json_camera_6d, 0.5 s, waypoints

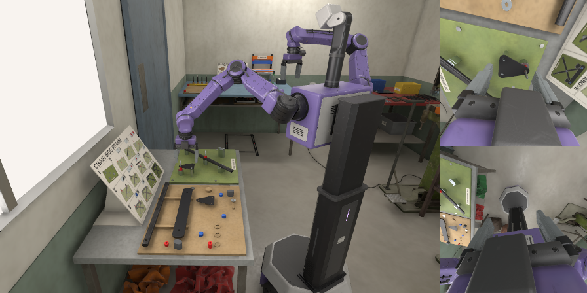R 386 -383 1425, -1 91 41, 88 -19 43, 94. L -168 65 1298, -1 91 42, -100 -2 0, 88. Base. Camera 702, 1 -91 -41
{"right": {"position": [0.386, -0.383, 1.425], "rotation": [-0.472, -0.367, 0.802, 0.882, -0.190, 0.432], "gripper": 0.094}, "left": {"position": [-0.168, 0.065, 1.298], "rotation": [-0.007, 0.416, -0.910, -1.000, -0.015, 0.001], "gripper": 0.088}, "base": [0.000, 0.000, 0.000]}

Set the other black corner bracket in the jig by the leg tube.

{"right": {"position": [0.387, -0.383, 1.424], "rotation": [-0.472, -0.368, 0.801, 0.882, -0.189, 0.432], "gripper": 0.094}, "left": {"position": [-0.116, 0.115, 1.193], "rotation": [-0.011, 0.417, -0.909, -1.000, -0.010, 0.007], "gripper": 0.088}, "base": [0.000, 0.000, -0.001]}
